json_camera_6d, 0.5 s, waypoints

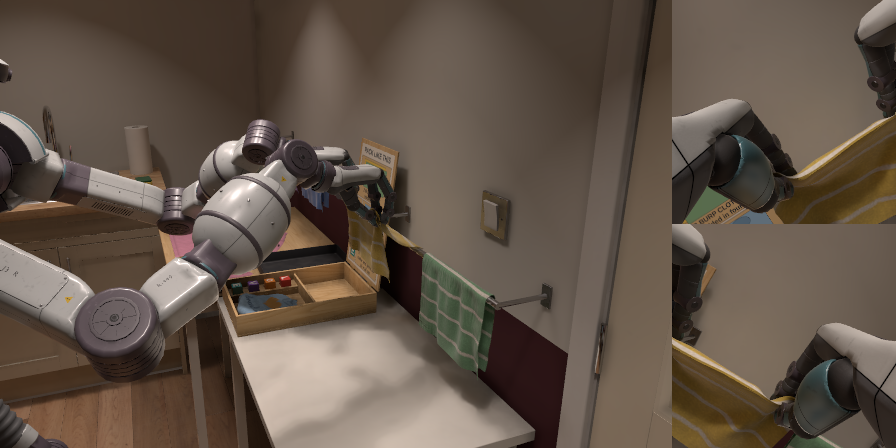R 92 -18 1253, 43 76 49, 81 -56 17, 0, tips 19 48 153, 31 61 155, 6 63 154. L 33 -72 1409, 49 80 34, -85 53 -4, 0, tips 19 -50 153, 31 -64 155, 5 -62 154. Base. Camera 1543, -1 -95 -31
{"right": {"position": [0.092, -0.018, 1.253], "rotation": [-0.409, -0.322, 0.854, 0.807, -0.564, 0.174], "gripper": 0.000, "thumb": [0.019, 0.048, 0.153], "index": [0.031, 0.061, 0.155], "middle": [0.006, 0.063, 0.154]}, "left": {"position": [0.033, -0.072, 1.409], "rotation": [0.210, 0.271, -0.939, -0.847, 0.531, -0.036], "gripper": 0.000, "thumb": [0.019, -0.050, 0.153], "index": [0.031, -0.064, 0.155], "middle": [0.005, -0.062, 0.154]}, "base": [0.000, 0.000, 0.000]}

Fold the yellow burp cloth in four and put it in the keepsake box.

{"right": {"position": [0.041, -0.020, 1.232], "rotation": [-0.337, -0.336, 0.879, 0.864, -0.482, 0.146], "gripper": 0.000, "thumb": [0.025, 0.076, 0.142], "index": [0.028, 0.042, 0.146], "middle": [0.007, 0.055, 0.150]}, "left": {"position": [-0.003, -0.074, 1.393], "rotation": [0.139, 0.272, -0.952, -0.892, 0.451, -0.001], "gripper": 0.000, "thumb": [0.025, -0.078, 0.141], "index": [0.029, -0.045, 0.146], "middle": [0.006, -0.055, 0.150]}, "base": [0.000, 0.000, 0.000]}
